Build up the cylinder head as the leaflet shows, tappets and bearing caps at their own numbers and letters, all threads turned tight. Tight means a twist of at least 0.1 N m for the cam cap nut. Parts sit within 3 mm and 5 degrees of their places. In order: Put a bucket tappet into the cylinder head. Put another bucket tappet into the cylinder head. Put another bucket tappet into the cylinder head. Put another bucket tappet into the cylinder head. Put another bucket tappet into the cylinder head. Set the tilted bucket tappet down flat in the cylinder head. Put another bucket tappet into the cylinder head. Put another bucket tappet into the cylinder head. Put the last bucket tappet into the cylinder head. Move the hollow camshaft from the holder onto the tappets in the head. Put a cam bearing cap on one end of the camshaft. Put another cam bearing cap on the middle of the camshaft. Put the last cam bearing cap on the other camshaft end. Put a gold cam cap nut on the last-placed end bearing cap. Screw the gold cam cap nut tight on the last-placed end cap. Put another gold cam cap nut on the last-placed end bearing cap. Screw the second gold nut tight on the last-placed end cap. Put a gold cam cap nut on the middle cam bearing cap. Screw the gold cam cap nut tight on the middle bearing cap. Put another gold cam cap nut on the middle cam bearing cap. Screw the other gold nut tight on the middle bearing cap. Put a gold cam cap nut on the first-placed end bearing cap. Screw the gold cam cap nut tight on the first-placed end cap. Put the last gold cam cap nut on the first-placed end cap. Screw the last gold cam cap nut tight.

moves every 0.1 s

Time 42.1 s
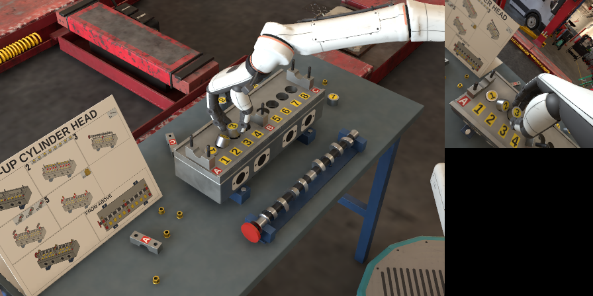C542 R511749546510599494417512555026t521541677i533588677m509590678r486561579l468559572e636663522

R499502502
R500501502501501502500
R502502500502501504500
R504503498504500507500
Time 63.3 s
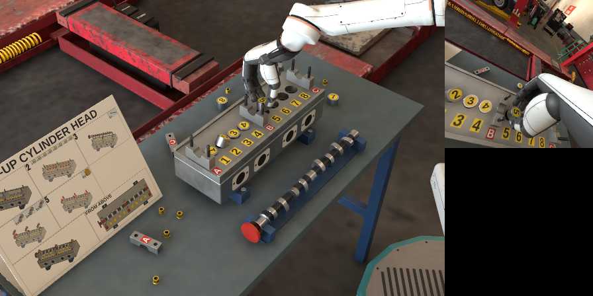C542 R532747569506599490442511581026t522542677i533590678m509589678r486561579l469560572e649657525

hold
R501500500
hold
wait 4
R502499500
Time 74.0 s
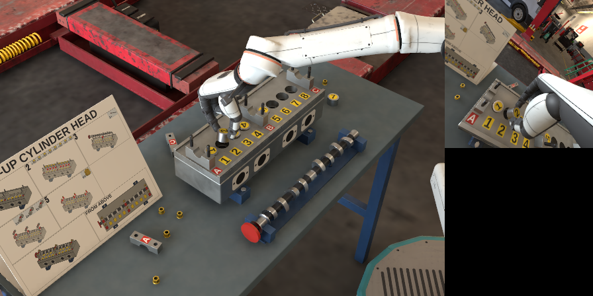C542 R505746538513599499428510569015t521541676i522590678m510564589r486561579l469559572e629667518

R493501495510499485500
R494503494508498487500
R497503496506499490500
R500502499503500494500
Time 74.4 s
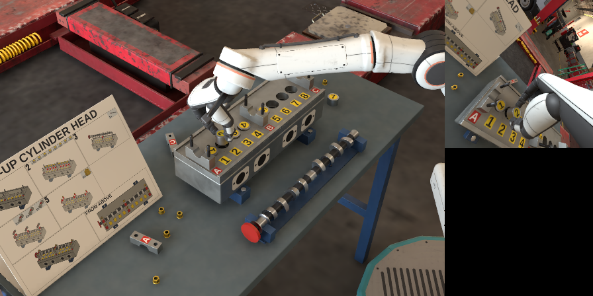C542 R503748537529595510429515569015t521541676i522590678m510564589r486561579l469559572e616679514

R501500501
hold
R501499500501499500500
hold
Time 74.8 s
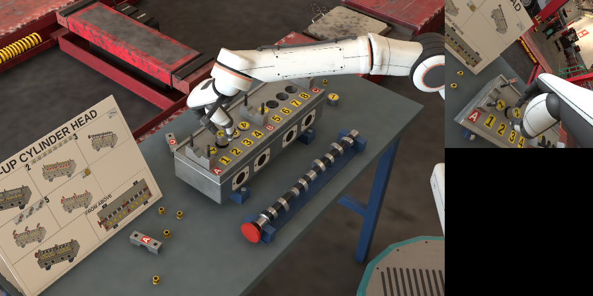C542 R503748537531595511429515569015t521541676i522590678m510564589r486561579l469559572e614680514

R501499500500500500500
hold
R501500501
R501501500
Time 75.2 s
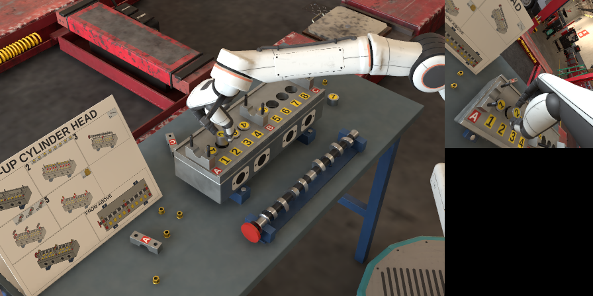C542 R503748537531595511429515569015t521541676i522590678m510564589r486561579l469559572e614680514

R500503500500500501500
R500504500
R501503500
R500502501
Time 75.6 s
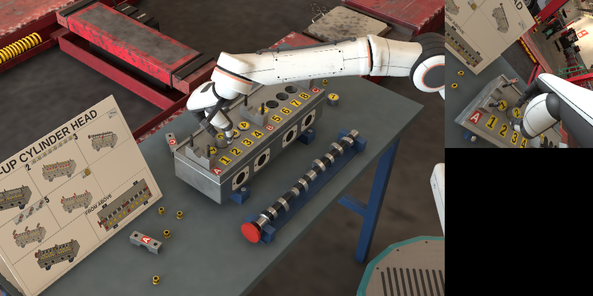C542 R503750537530595511429514569015t521541676i522590678m510564589r486561579l469559572e614680514

R500501502
R501501502502500502500
R503501499504500505500
R504501497506500507500
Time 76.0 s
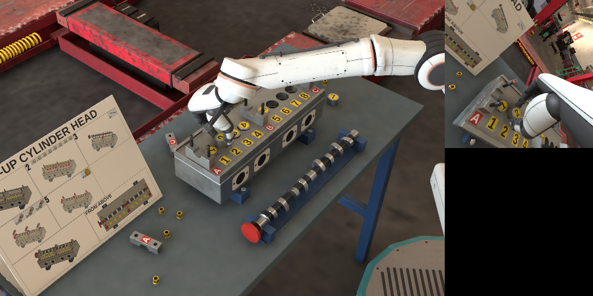C542 R503751537526596515429509570015t521540677i522590678m510564589r486561579l469559572e616678513

R504502496507500507500
R503502497505500505500
hold
hold
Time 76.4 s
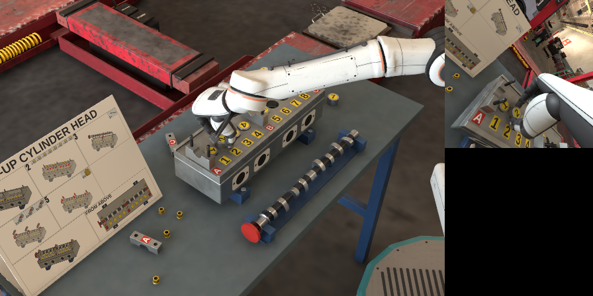C542 R503752536520596520428500570015t521540677i522590678m510564589r486561579l469559572e620674512

hold
R501498501t501516496i502484496
Rt501506499i501494499
R501498501t500499500i500500499
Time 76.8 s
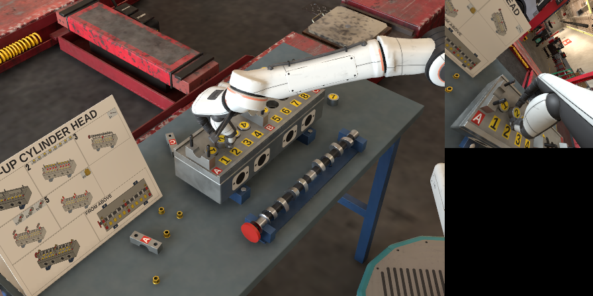C542 R503752536520596520428501570017t521540677i522591679m510564589r486561579l469559572e620675512

R501497501t500499500i500501500
R501491501t500498500i500501500
R502487500t500498500i500502500
R502490500t500495500i500505500m500500503r500499502l500499502
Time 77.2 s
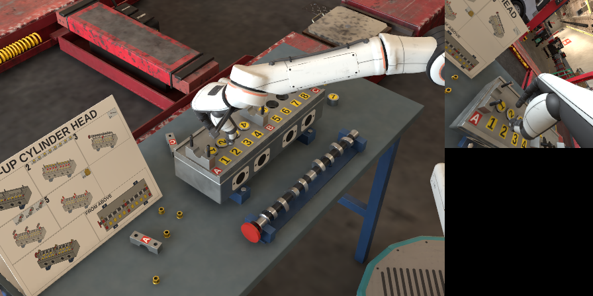C542 R503749536520596520429500570019t521538677i522593678m510564589r486561579l469559572e620674512

Ri500506500m500497506r500498506l500499504
Rt500498500m499498510r500498505l501497508
R501499501m499500509r500498508l501498505
Rm500500504r500500506
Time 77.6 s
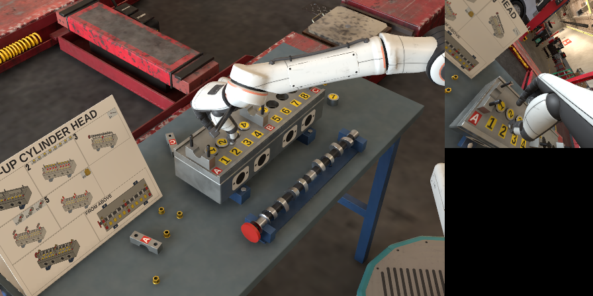C542 R504748536520596520428501570025t521534677i522599678m509562600r486558588l469556579e620674512

Rm500500503r500501505l501500502
Rt500499500i500502500m500500503
Rt500488502i501514502m499498514
Rt500471502i502529502m498513546r500499501l500500501
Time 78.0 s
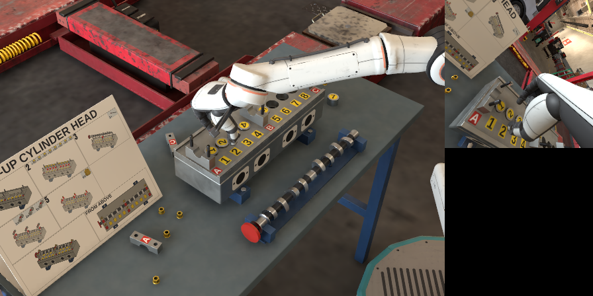C542 R504748536520596520428501570038t521526678i522610680m508559613r486559591l470556581e620674512

Rt501464500i506538499m498553568r500499501l500500502
Rt501466497i508527498m499584555r500499502l500500502
Rt500479496i509514498m502569523r500499502l500500502
Rt500490497i506508498m502534502
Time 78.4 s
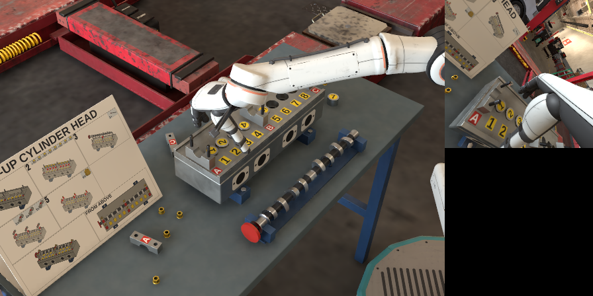C542 R504748536520596520428501570137t522486676i532645678m508643679r486557594l469556583e620674512

Rt500497499m502511499l501499501
Rl501499501
hold
hold
R498491506500499500500t500511502i500495501m500494500
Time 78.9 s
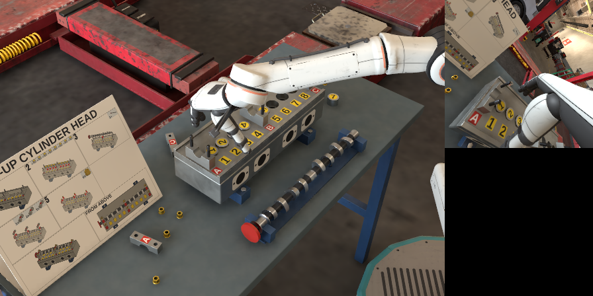C542 R504748536520596520428501570137t522484675i534649677m509649678r486557594l470555584e620674512

R495484514499498501500t500517502i500489501m500489500
R491484526498496501500t500515501i500488501m500488500
R488489536498494501500t500510500i500489500m500488500
R486494545498492502500t499510500i500490500m500488500
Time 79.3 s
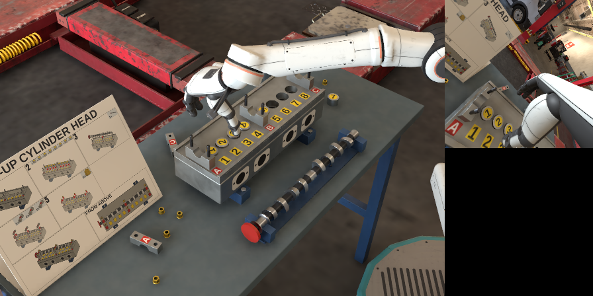C542 R499743546519596520424501565111t522503677i534634679m509635678r486557594l470555584e619675516

R486497550498492503500t499511500i500490500m500488500
R488500553498492503500t500511500i500490500m500488500
R490503554497491504500t500509500i500490500m500488500
R494504555497490504500t500508500i500490500m500488500
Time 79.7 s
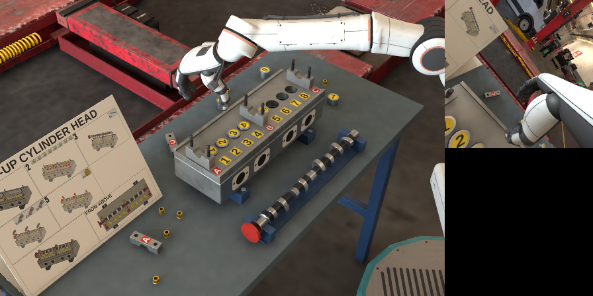C542 R494743565515597519418501557085t521515677i534622678m509621678r486557594l470555584e618677526

R497505554497490504500t500508500i500489500m500488500
R501507554497490503500t500508500i500489500m500489500
R505509554497490503500t500509500i500494500m500495500
R509509555497490504500t500502500i500494500m500496500
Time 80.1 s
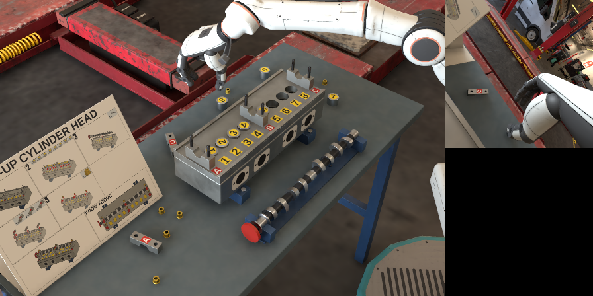C542 R493746591508598515409501542058t521527677i534607678m509605678r486557594l470555584e618679538

R514510553497490503500t500503500m500498500
R518510551497491503500t500504499i500496499m500496499r500500499
R521511550496491503500t500502500i500499500m500499500r499500500
R526512548496490502500m500501500
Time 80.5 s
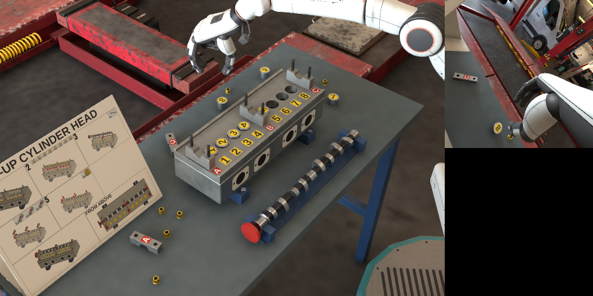C542 R499750610503599512404499530051t521530677i534603678m509602678r486557594l470555584e621682550

R530513546496490501500
R532512543496491502500
R534513540497491501500
R537514537497491501500r501500500
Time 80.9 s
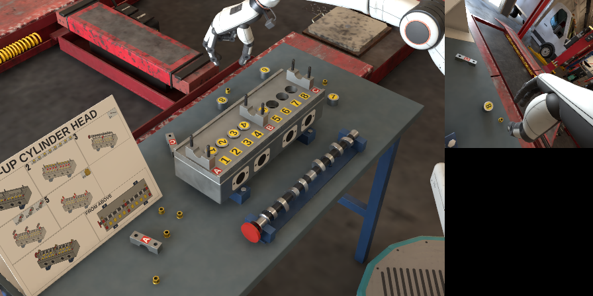C542 R513756632500600507401499513053t521530677i534603678m509603678r485557594l470555584e626685561

R539515535497492501500
R540517533497492500500
R539519530497492500500
R537521526497493500500
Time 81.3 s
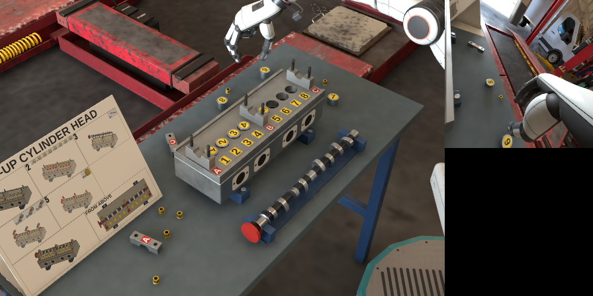C542 R530764646498600503400498500053t521529677i534603678m509603678r486557594l470555584e631689572

R532521521497495500500
R523521513498496499500
R514519507
R506512502
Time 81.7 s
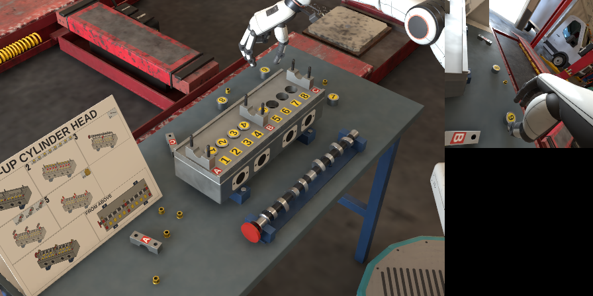C542 R540773653498600499400498494053t521529677i534603678m509603678r486557594l470555584e634694578

R502503500
R501499499
hold
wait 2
R501498498
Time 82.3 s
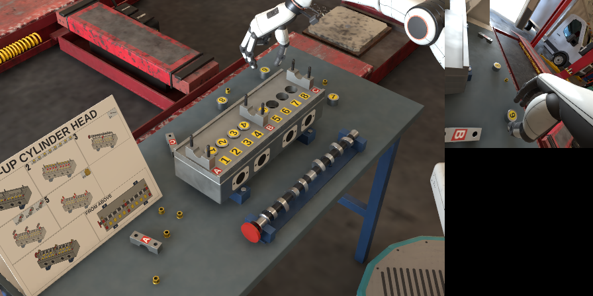C542 R540775653498600499400498495053t521529677i534603678m509603678r486557594l470555584e634694578

hold
R500498498
hold
hold
hold
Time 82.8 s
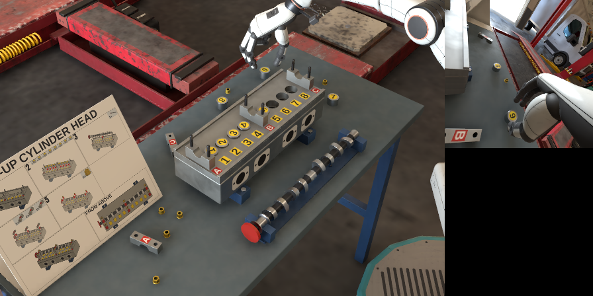C542 R540775653498600500400498494053t521529677i534603678m509603678r486557594l470555584e634694578

R501504500t500507499i500493499m500495500
R500510501
R500513501i500494500m500495500
R501512500t500503500i500496500m500495500
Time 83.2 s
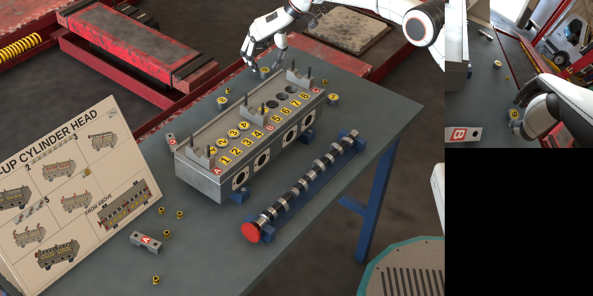C542 R540779653498600499400498494040t521536676i534596678m509598678r486557594l470555584e634696578

R501509500i500496500m500495500
R501506500501500501500t500503500i500495500m500495500
Rt500504500i500496500m500495500
R501499499i500495500m500495500
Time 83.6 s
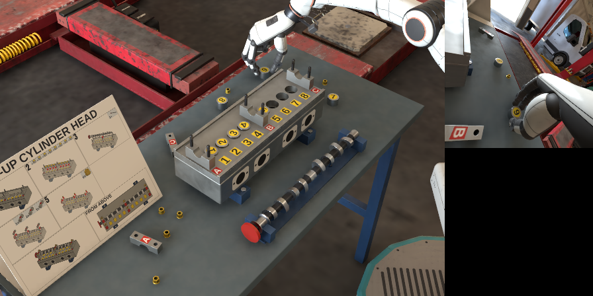C542 R540782653498600500400498494030t521539676i534591678m509591678r486557594l470555584e634696579

Rt500499500i500495500m500495500
Rt500501500i500499500m500499500
Rt501507499i499499499m500499499r499500498l500500499
Rt501514497i499497498m500497498r500500496l501500496
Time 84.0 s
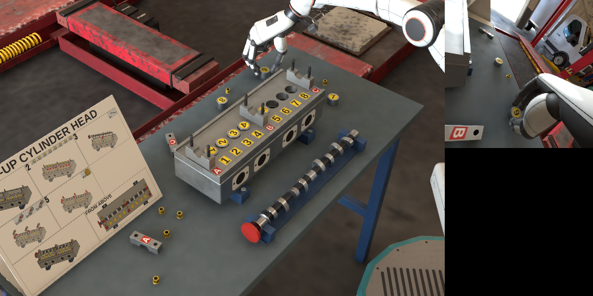C542 R540782653498600500400498494029t521539677i534589678m509589678r486557593l470555584e634696579

Rt501516496i499494498m500494497r500500496l501501496
Ri499493498r500500496l501501496
Ri499492498m499493497r500500496l501501496
Rm499493498r500500496
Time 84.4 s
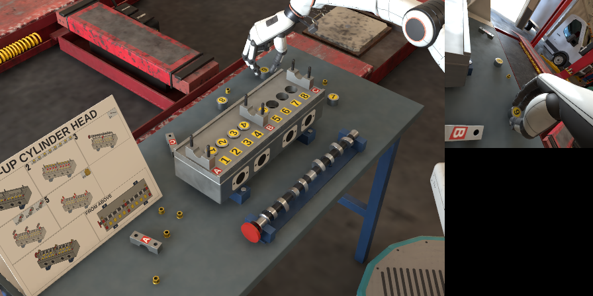C542 R540782653498600500400498494027t521541676i534589678m509589677r486557587l470557578e634696579

R500497498r500501496l500501497
R495489495500501500500r500501496l500501497
R488480490500502499500
R479475483500505499500r499501497l500501497
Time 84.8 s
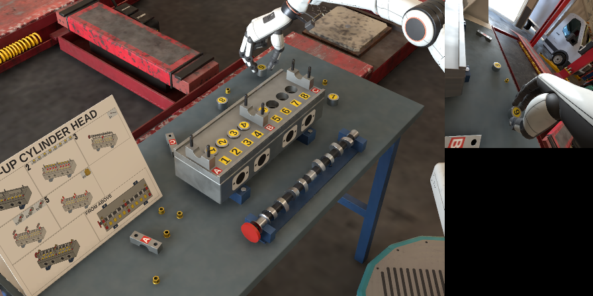C542 R536777651498600500400498497026t521541676i534589678m508589678r486558583l470558575e633695577

R472474476500507499500
R468474470500508499500r499502498l500501498
R466474466501509498500
R469475463501511498500
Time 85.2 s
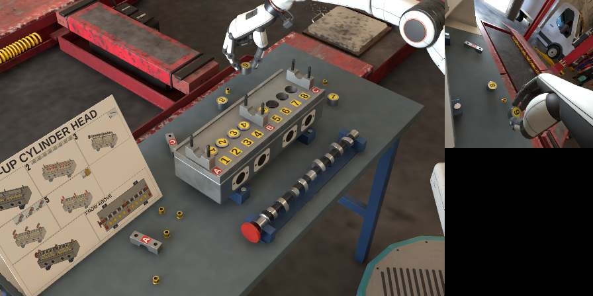C542 R524768640501600499400501508026t521541676i534589678m508589678r486559581l469559572e628690569

R472475461500511498500r500502499
R477474458500512499500
R482475455500513498500
R491474452500513498500
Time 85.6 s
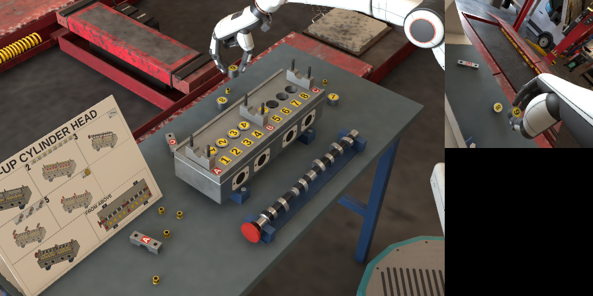C542 R513757622504600498404504527026t521541676i534589678m508589678r486561580l469559572e626682557

R499475452500514498500
R508476453499514498500
R516478453499513497500
R524481456499513497500
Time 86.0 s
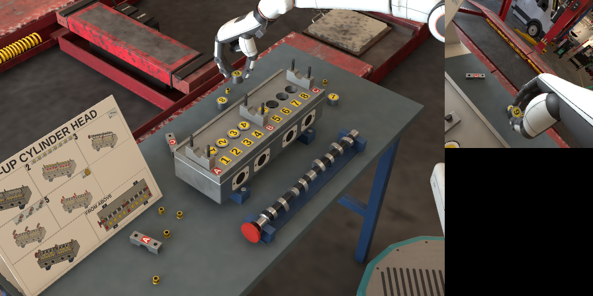C542 R517747599506600496412507548026t521541676i534589678m508589678r486561580l469559572e633669543

R530484457498512497500
R535488461498511497500
R537492465498510497500
R536498470498509497500
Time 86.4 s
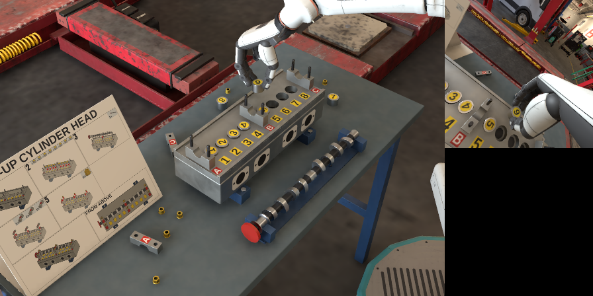C542 R529743584507600494421509560026t521541676i534589678m508589678r486561580l469559572e647659531

R531504476498507497500
R521511485499504498500
R513513492499502498500
R506509497
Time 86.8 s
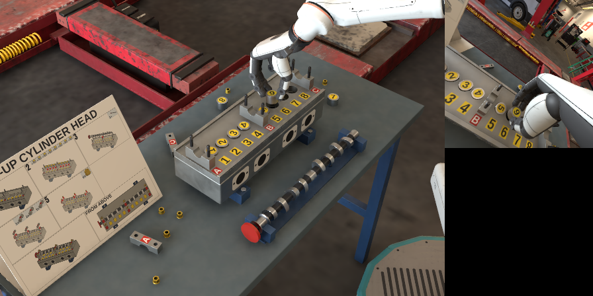C542 R539747577508599492426511566026t521541676i534589678m508589678r486561580l469559572e655655526

R503504500
R501500500
hold
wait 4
R501500501
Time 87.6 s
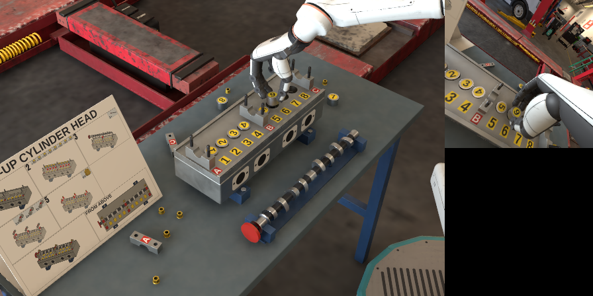C542 R539747577509599491426512566026t521541676i534589678m508589678r486561580l469559572e654656527

hold
hold
hold
R501500500
R501502501
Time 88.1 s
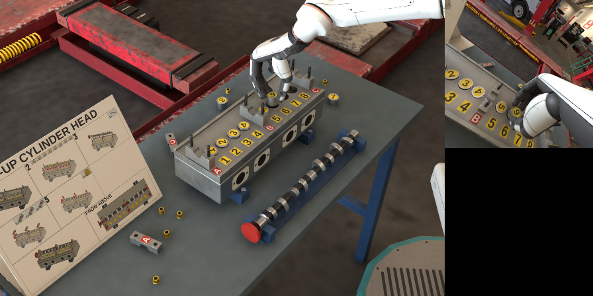C542 R539748577509599491426512566026t521541676i534589678m508589678r486561580l469559572e654656527

R502504501500501500500
R501503500
R500502500
R499501501
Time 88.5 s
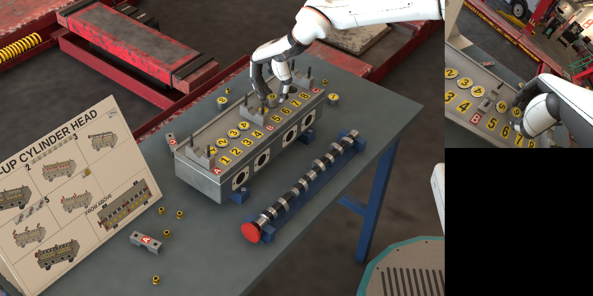C542 R539750577509599491426513567026t521541676i534589678m508589678r486561580l469559572e654656527

R500501502502500502500
R502501500504500504500
R504501498505500506500
R505502497506500507500
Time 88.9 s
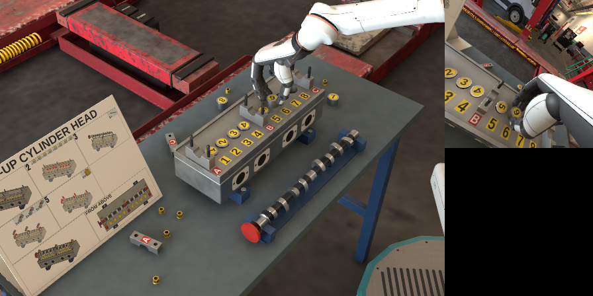C542 R539751577504600496426506567026t521541676i534588678m508588678r486561580l469559572e656655526

R504502497506500506500
hold
R501500499501500501500
hold
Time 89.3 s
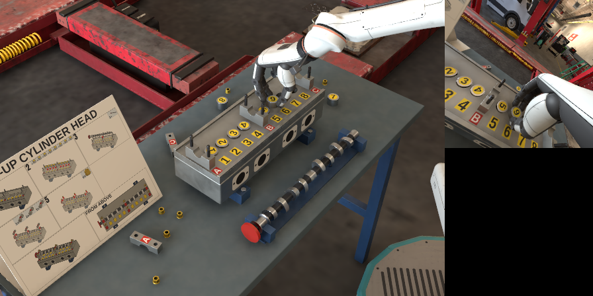C542 R539752577498600501426498567026t521541676i534588678m508588678r486561580l469559572e660654524

hold
Rt500507498i499496499m500497499
R501498501t500501500i500499500m500499500
Rt500499500i500501500m500501500
R501496500t500499500i500502500m500502500
R501485501t500498500i500503500m500503500
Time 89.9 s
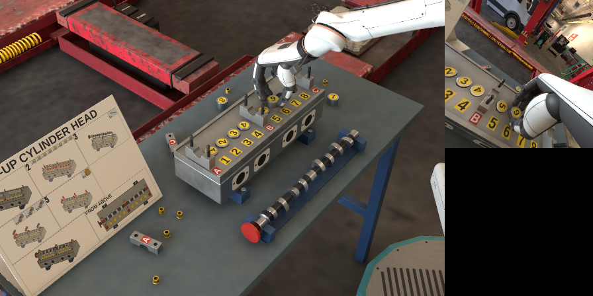C542 R539751577498600501426498567030t521539677i534590678m508590678r486561580l469559572e660654524

R501473502t500498500i500503500m500503500
R501466506500499500500t500492500i500509500m500510500r500500504l501497503
R500464510500498500500t500492500i500511500m500511500r500499506l501497507
R499466516500496500500r500495507l500498505
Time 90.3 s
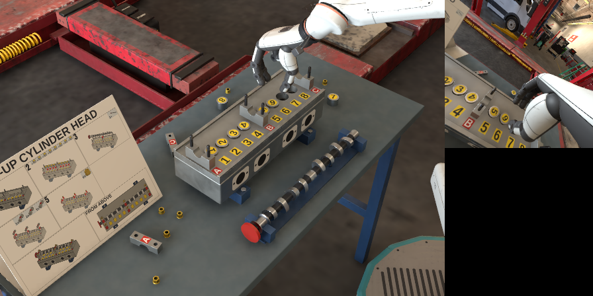C542 R539738580498600502425497566047t521532677i534599678m508600678r486560584l470556576e663653523

R499470521499495500500r500497507l500501506
R500476527499493500500r500501505l501500506
R500480533500492500500r500501504l501499505
R502488538500490500500r500500503l500500502
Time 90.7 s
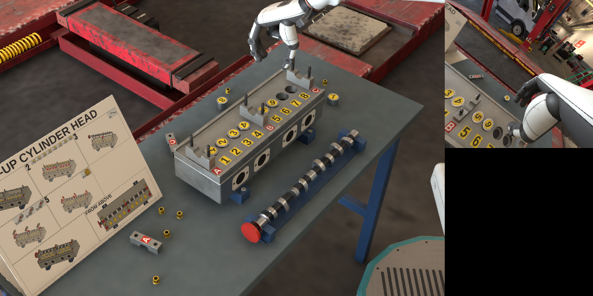C542 R539727591498600501419498558052t521530676i534603678m508603678r486559591l470556583e660654527

R505495541500489500500l500500501
R509504541500488501500r500499501
R512510540500486501500r500499501
R517516536500485501500
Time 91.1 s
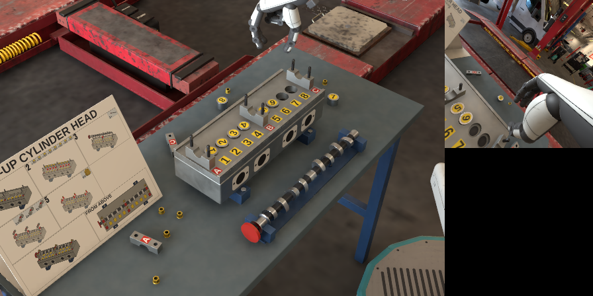C542 R542728608498600500409498542052t521530676i534603678m508603678r486557594l469556584e656656535

R522521533501484501500
R529527527501484500500
R536532523500483500500
R541533515500483500500
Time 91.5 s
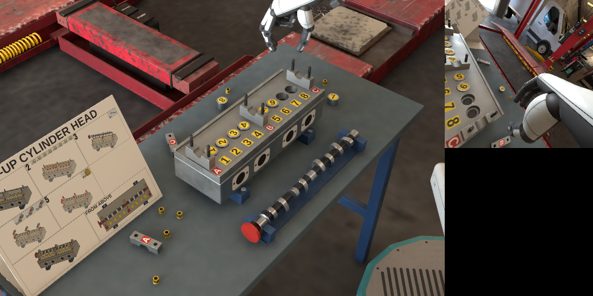C542 R554739620498600500402498518052t521530676i534603678m508603678r486557594l469556584e656659543

R544533508500484500500
R545532500500485500500
R545532496500486499500
R545532491500487499500
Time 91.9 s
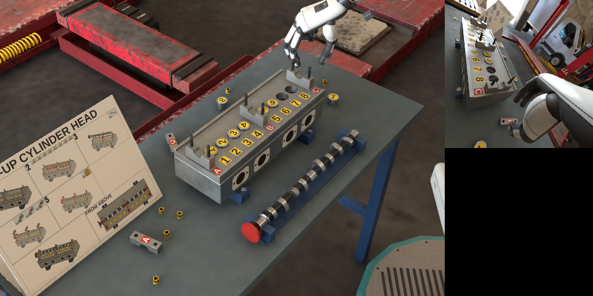C542 R572753622497600500400497496052t521530676i534603678m508603678r486557594l469556584e660659546

R543533488499488499500
R538533487499490499500
R532533488500491498500
R521529491500494498500
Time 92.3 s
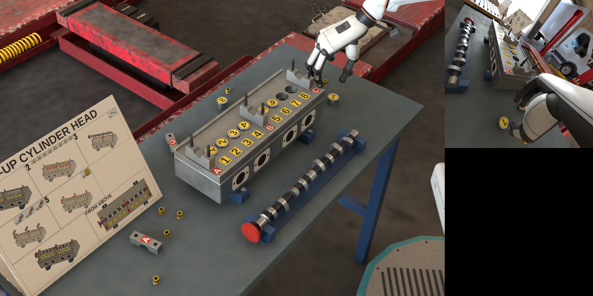C542 R587766618496600500402496482052t521530676i534603678m508603678r486557594l469556584e664658547

R512523495
R506514497499499499500
R502505498
hold
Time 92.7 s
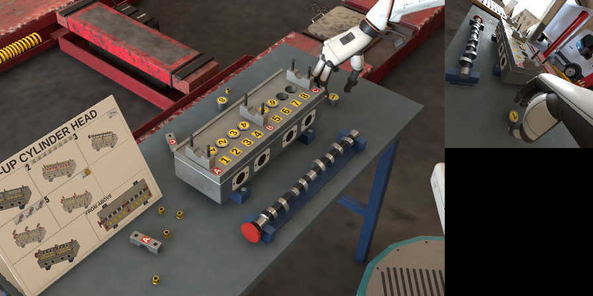C542 R592775616497600499403497478052t521530676i534603678m508603678r486557594l469556584e663659549

hold
hold
hold
R500499499
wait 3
R499505502t500505500i499495500m501495500
